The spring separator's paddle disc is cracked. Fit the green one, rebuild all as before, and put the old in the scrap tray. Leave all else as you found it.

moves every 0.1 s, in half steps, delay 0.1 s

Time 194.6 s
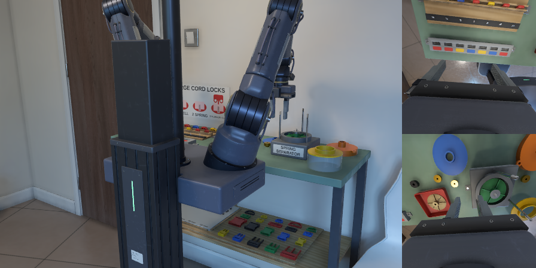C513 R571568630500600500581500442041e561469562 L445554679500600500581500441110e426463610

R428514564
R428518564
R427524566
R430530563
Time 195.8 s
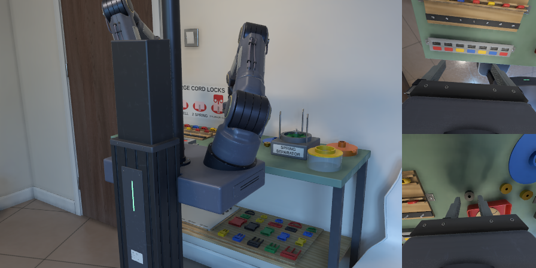C513 R534591664500600500581500442041e543490598 L445554679500600500581500441110e426463610

R501498498
hold
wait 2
R501514496
R501528496
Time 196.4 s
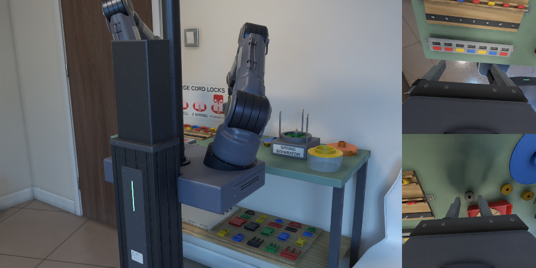C513 R534592664500600500581500442041e543490598 L445554679500600500581500441110e426463610

R501530498
R501522498
R501514498
hold
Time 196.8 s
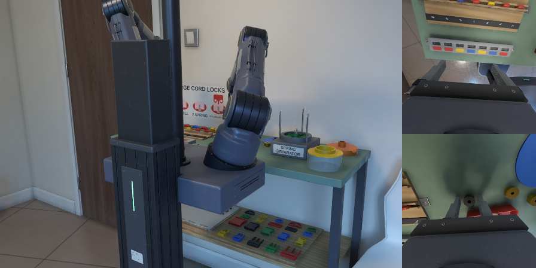C513 R534598664500600500581500442041e543493601 L445554679500600500581500441110e426463610

hold
R499498497500500500475
hold
R501498498
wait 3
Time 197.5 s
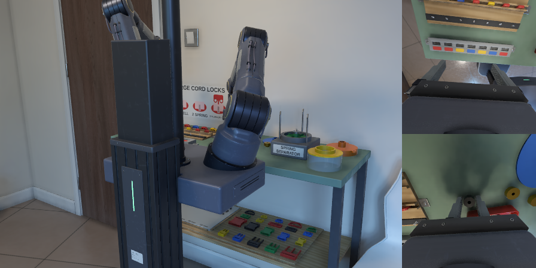C513 R534598664500600500581500442027e543494601 L445554679500600500581500441110e426463610

hold
hold
R499476497500478500500
R502452494500454500500
R521434480502426501500
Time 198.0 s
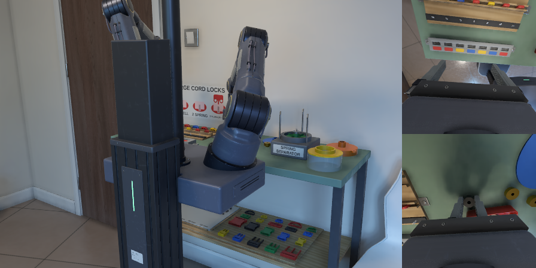C513 R534597664500600500585500447026e543493600 L445554679500600500581500441110e426463610

R538432463500406500500
R552428449500400500500
R557430443500402500500
R563434438501406498500
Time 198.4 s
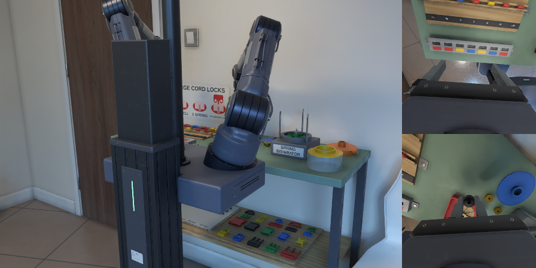C513 R541582658500600500600500510026e554484590 L445554679500600500581500441110e426463610

R566440435499412497500
R567444432498414499500
R569450432500416500500
R572456429500414500500
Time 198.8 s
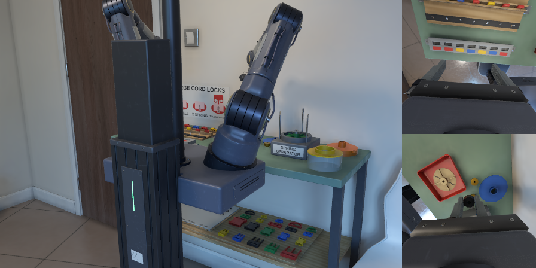C513 R556568644500600500571500571026e566477573 L445554679500600500581500441110e426463610

R573462428498410499500
R573472428498406499500
R575482428500400500500
R568498434500396500500
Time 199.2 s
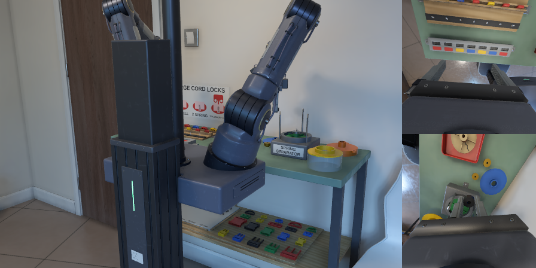C513 R572560628500600500510500599026e574474555 L445554679500600500581500441110e426463610

R559516441500394500500
R545540455501394498500
R531556469501402498500
R515554482500430500500
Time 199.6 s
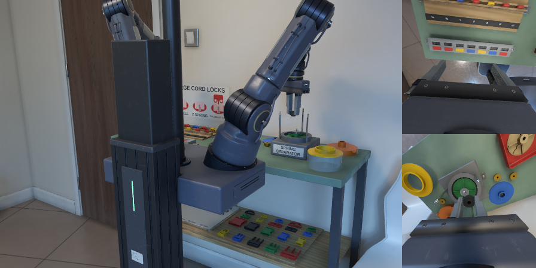C513 R586565615500600500430500572026e581476544 L445553679500600500581500441110e426463610

R505540493500462500500
R499520497500484500500
hold
hold
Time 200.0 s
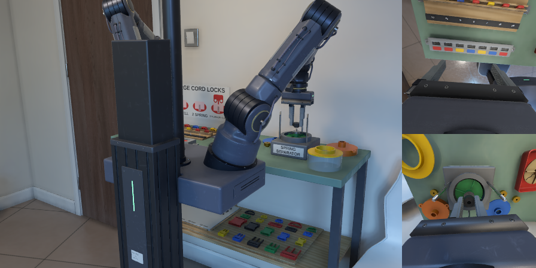C513 R587573614500600500414500551026e584478544 L445554679500600500581500441110e426463610

hold
R500500500
R500504500
R500506500
R499508497
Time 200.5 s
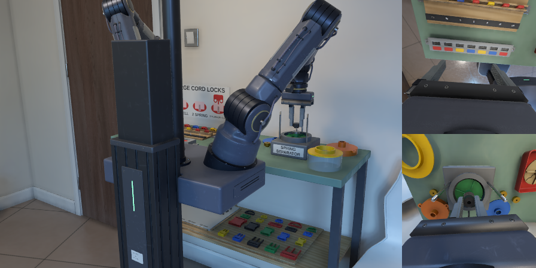C513 R587574614500600500414500551026e584478545 L445554679500600500581500441110e426463610

R499510497
R501510498
R501506498
R499498497
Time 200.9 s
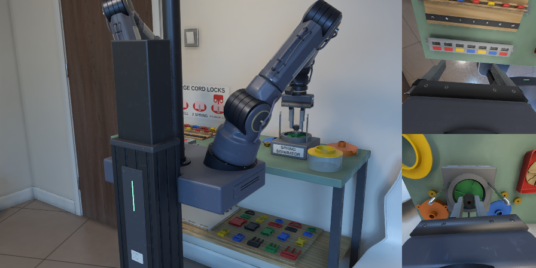C513 R587575614500600500414500551026e584479546 L445554679500600500581500441110e426463610

hold
hold
hold
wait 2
R501498498500546500505
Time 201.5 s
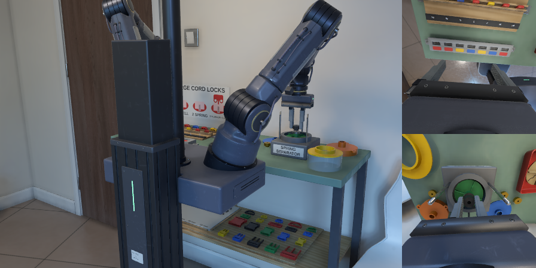C513 R587575614500600500414500551026e584479545 L445554679500600500581500441110e426463610

R501500498500592500500
R501500498501612498500
R501500498500610500500
R501498498500610500500
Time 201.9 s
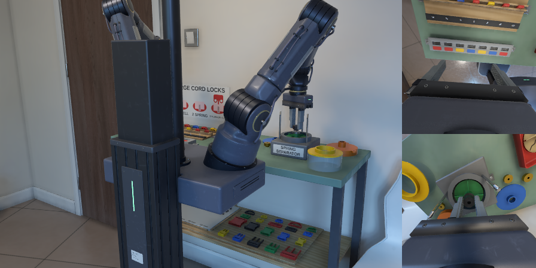C513 R587575614500600501463499593026e581476547 L445554679500600500581500441110e426463610

R501498496500610500500
R501498496500610500500
R501498496500612500500
R500498496500612500500
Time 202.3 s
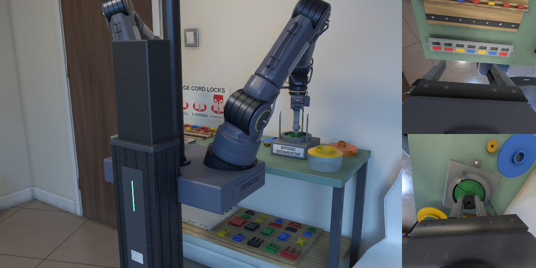C513 R587575615500600501534499594026e577474549 L445554679500600500581500441110e426463610

R500498494500610500500
R500500494499608502500
R500500494499612502500
R498500493497612501500
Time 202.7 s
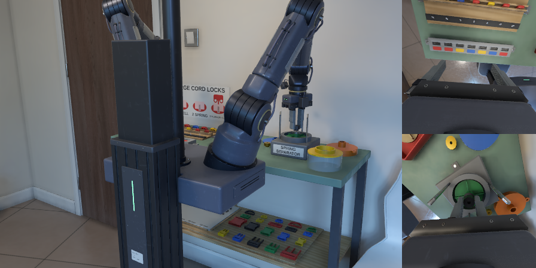C513 R587575615500600501592500538026e573472551 L445554679500600500581500441110e426463610

R498500493497610501500
R498500493499612502500
R497498492499612502500
R496498494499610502500
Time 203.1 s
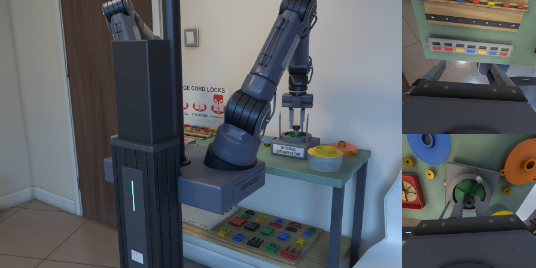C513 R588575615501600501590500456026e569470554 L445554679500600500581500441110e426463610

R496500494499608504500
R496500494499612504500
R496500494499612502500
R495500496499610502500
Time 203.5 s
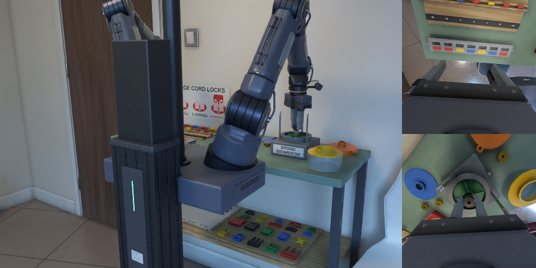C513 R588575615501600501528500404026e564469557 L445554679500600500581500441110e426463610

R495500496501610503500
R495500496501612503500
R495500496501610503500
R494500498499608502500
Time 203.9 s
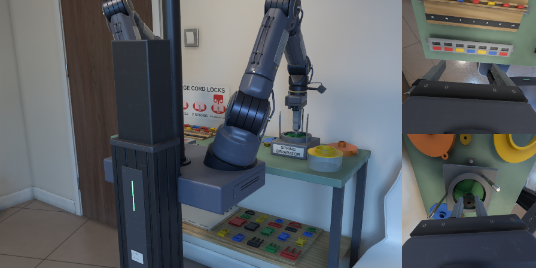C513 R588575614500600500446501416026e558467560 L445554679500600500581500441110e426463610

R496500499499610502510
R496500499500610500509
R496498499500596500500
R498498499500516500500
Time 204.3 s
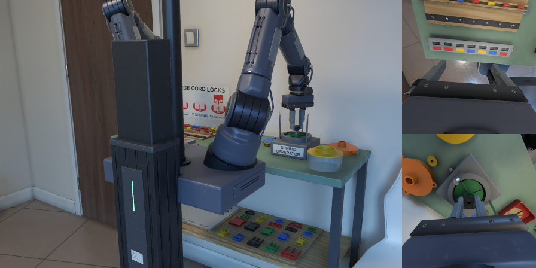C513 R587576614500600500401500483027e552467565 L445554679500600500581500441110e426463610

R501500498500434500500
R501500496500396500500
R499498497500390500500
R499498497500390500500
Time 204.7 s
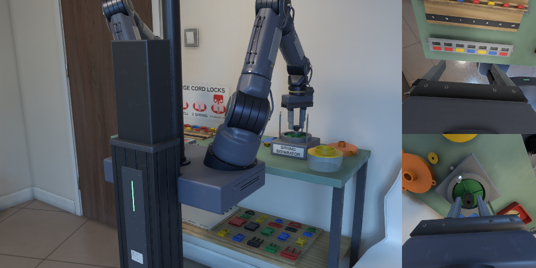C513 R587576614500600500410500457036e554467563 L445554679500600500581500441110e426463610

R501500498500390500500
R501500498500390500500
R501498498500388500500
R499498497500390500500
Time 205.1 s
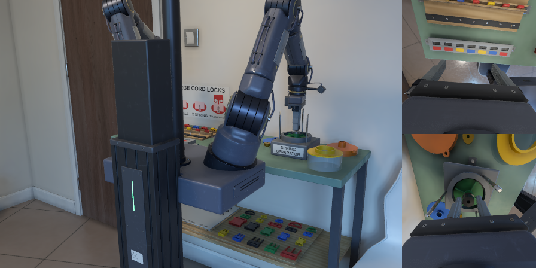C513 R587576614500600500471500404035e560468559 L445554679500600500581500441110e426463610

R499498497500392500500
R499500497500390500500
R501500498500388500500
R501498498500390500500
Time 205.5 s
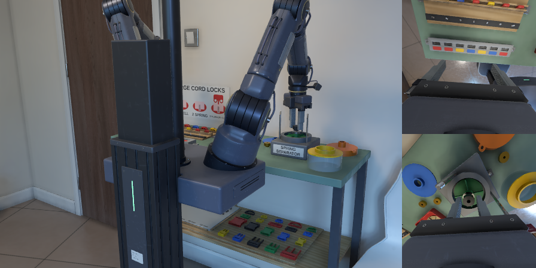C513 R587576614500600500561500421035e567469555 L445554679500600500581500441110e426463610

R499498497500390500500
R498498499500390500500
R499500497500390500500
R501500498500390500500
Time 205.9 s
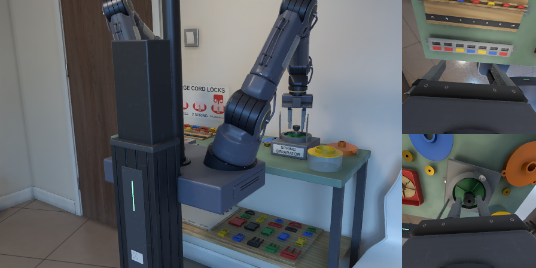C513 R587575614500600500598500481035e570471553 L445554679500600500581500441110e426463610

R501500498500390500500
R498498499500390500500
R498498499502390501500
R501498498503392499500
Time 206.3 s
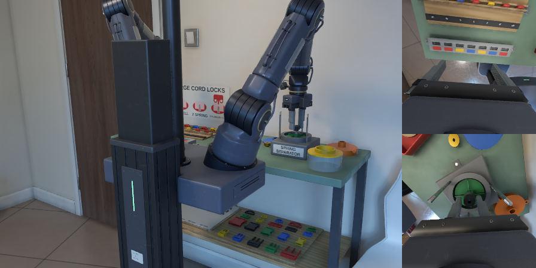C513 R587576614500600500579500561035e574473551 L445554679500600500581500441110e426463610

R501500498501390498500
R499500497500390500500
R499500497500388500487
R499498497500390500500
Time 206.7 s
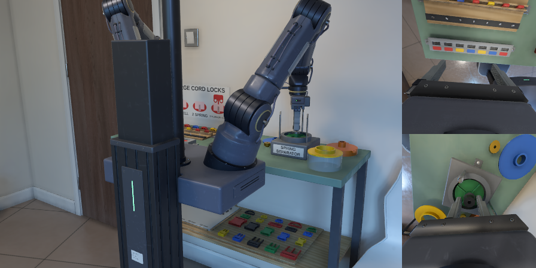C513 R587576614500600500509500600035e579475549 L445554679500600500581500441110e426463610

R499498497500398500500
R501498498500438500500
R501500498500478500500
hold
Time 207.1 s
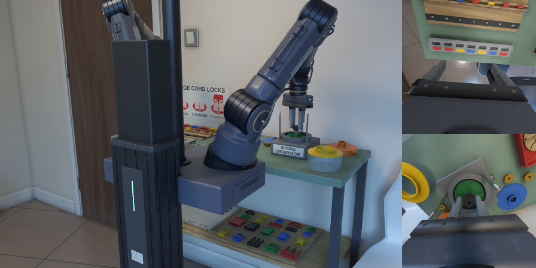C513 R587575614500600500443500582027e582477547 L445554679500600500581500441110e426463610

hold
R501500498501500498494
hold
hold
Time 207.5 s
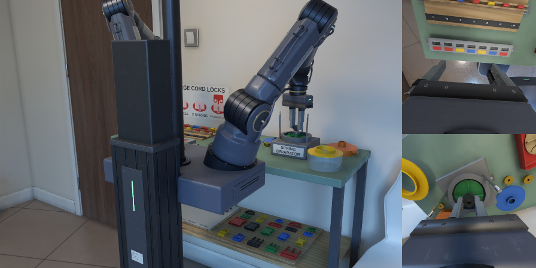C513 R587575614500600500441500581027e582477547 L445554679500600500581500441110e426463610

R499500497500548500500
R499500497500594500500
R501500498500610500500
R501500496500608500500
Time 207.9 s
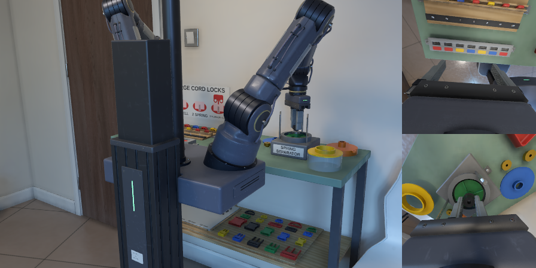C513 R587575615500600500494500600027e579475548 L445554679500600500581500441110e426463610

R500500496500610500500
R500500496500612500500
R500500496500612500500
R500500496499608502500
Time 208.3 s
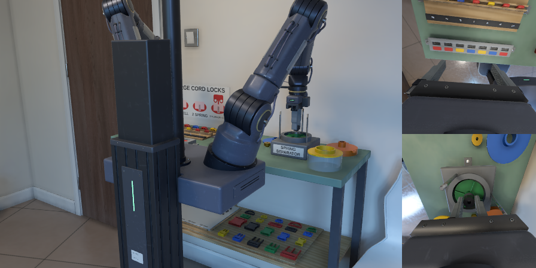C513 R587576615500600500562500579027e576473550 L445554679500600500581500441110e426463610

R500500496499610502500
R500500494500606500500
R498500493500580500500
R498500493499552502500
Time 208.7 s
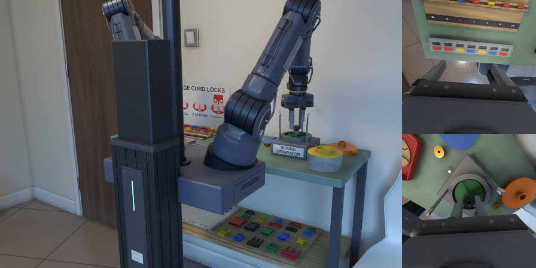C513 R587576615500600501599500512027e572471552 L445554679500600500581500441110e426463610

R498500493499540502500
R498500495497536501500
R498500495498536499500
R498500495500540500500
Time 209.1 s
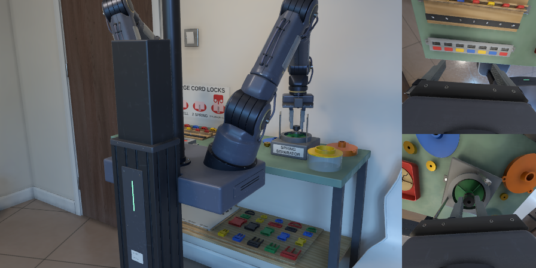C513 R587576615500600501598500481027e570471553 L445554679500600500581500441110e426463610

R498500495499566502500
R498500495499594502500
R498500495499606502500
R498500495499610502500
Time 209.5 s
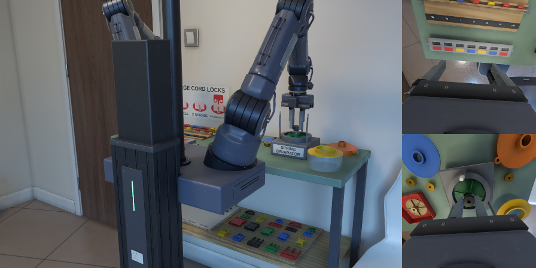C513 R587576615501600501572500431026e567469555 L445554679500600500581500441110e426463610

R497500497499612502500
R497500497499608502500e485498511
R497500497501608503500
R497500497501610503500
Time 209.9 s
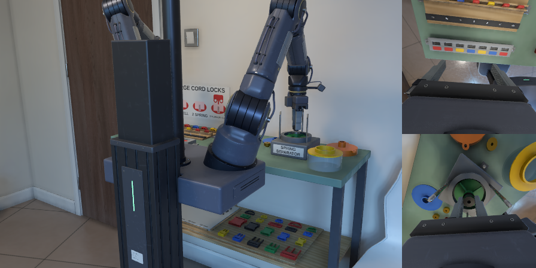C513 R587576615500600500486500401026e562468558 L445554679500600500581500441110e426463610

R497500497499610502500
R497500497500610500500
R497500497500610500500
R497500497499610502510
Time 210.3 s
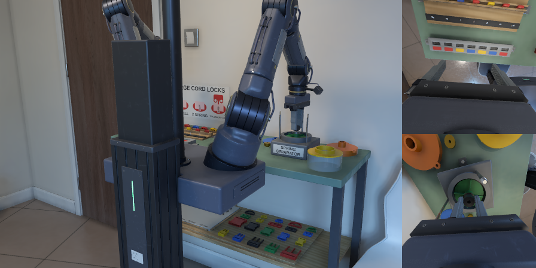C513 R587576615500600500424500435026e557468561 L445554679500600500581500441110e426463610

R497500497500612500509
R497500497500598500500
R497500497500518500500
R499498497500434500500
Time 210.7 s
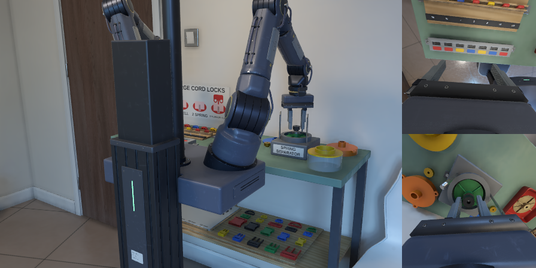C513 R587576614500600500400500501036e551467565 L445554679500600500581500441110e426463610

R501498498500394500500
R501500498500388500500
R501500498500388500500
R499498497500390500500
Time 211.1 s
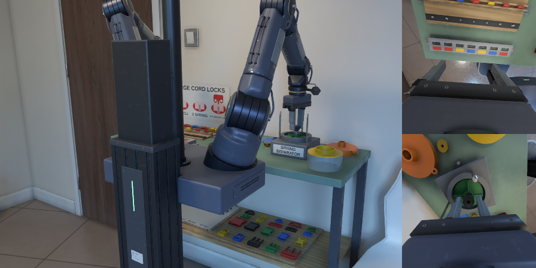C513 R587576614500600500427500432035e556467562 L445554679500600500581500441110e426463610

R499498497500390500500
R501498498500388500500
R501500498500388500500
R499500497500390500500
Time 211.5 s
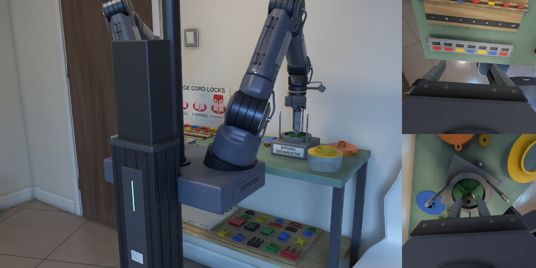C513 R587576614500600500502500400035e562468558 L445554679500600500581500441110e426463610

R499498497500390500500
R499498497500388500500
R500500500500390500500
R500500500500390500500
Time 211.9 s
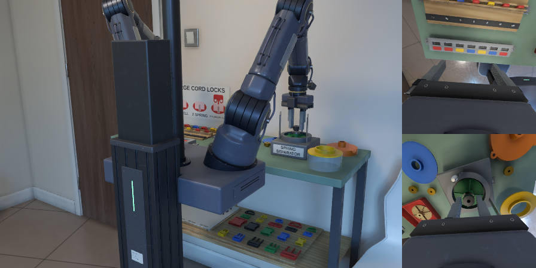C513 R587576614500600500576500435035e567470555 L445554679500600500581500441110e426463610

R499498497500392500500
R499498497500388500500
R499500497500390500500
R501500498500392500500
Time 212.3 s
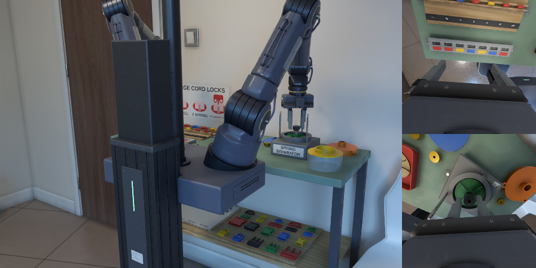C513 R587576614500600500599500513035e571471552 L445554679500600500581500441110e426463610

R501498498500390500500
R499498497500390500500
R499500497500390500500
R501500498500390500500
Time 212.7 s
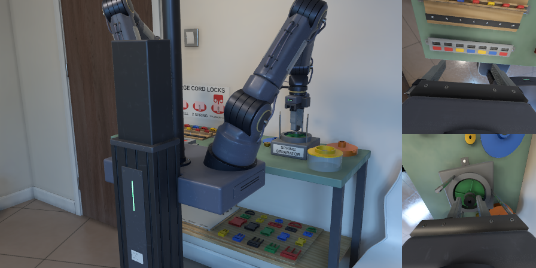C513 R587576614500600500557500582035e576473550 L445554679500600500581500441110e426463610

R501498498502390501500
R499498497502392501487
R499500497501390498500
R498500499501398498500
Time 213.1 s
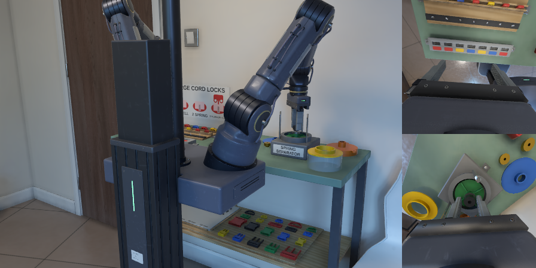C513 R587576614500600500478500598035e580476548 L445554679500600500581500441110e426463610

R498498499500434500500
R499498497500478500500
hold
hold
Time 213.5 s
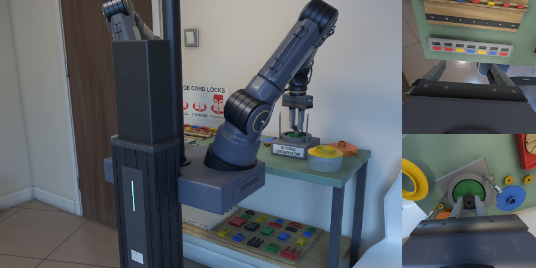C513 R587576614500600500442500581027e582477547 L445554679500600500581500441110e426463610

R501498498500502500494
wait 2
R501498498500546500500
R501498498500592500500
R501498498500610500500
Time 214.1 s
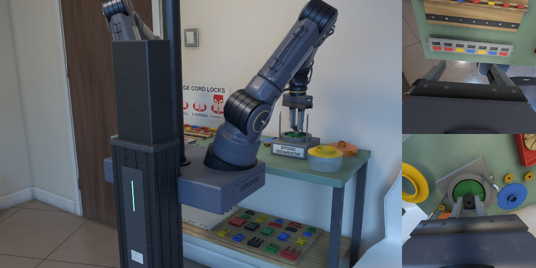C513 R587576614500600500454500589027e582477547 L445554679500600500581500441110e426463610

R501498496500612500500
R501498496500610500500
R500498496500612500500
R500498496500612500500
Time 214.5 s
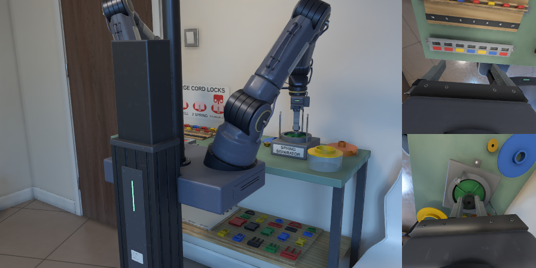C513 R587576615500600500534500594027e577474549 L445554679500600500581500441110e426463610

R500498496500610500500
R500498494500608500500
R500498494500610500500
R498498493500612500500
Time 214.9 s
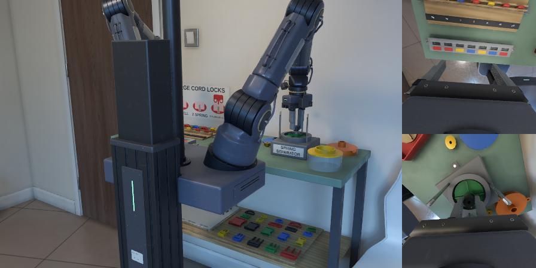C513 R587576615500600500593500538027e573472552 L445554679500600500581500441110e426463610

R498498493499610502500
R498500493499612502500
R498500495499612502500
R496498494499610502500
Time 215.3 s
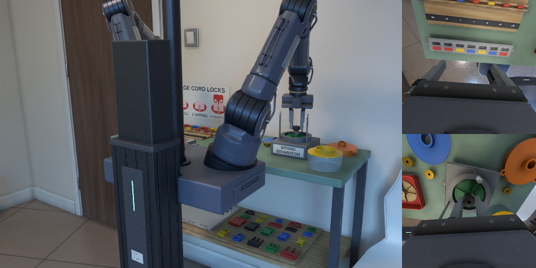C513 R587576615500600501590500456027e569470554 L445554679500600500581500441110e426463610

R496498494499612502500
R496498494499610502500
R496498494499608502500
R495498496499612502500
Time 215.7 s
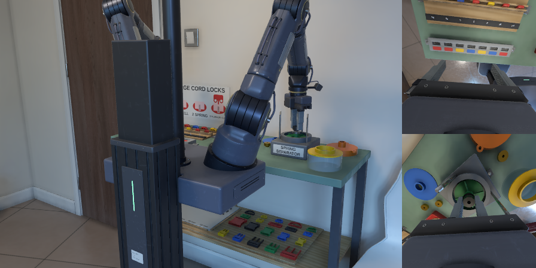C513 R588576615501600501528500404027e564469557 L445554679500600500581500441110e426463610

R495498496501610503500
R495500496501610503500
R495500496501612503500
R497500497499610502500e478498517
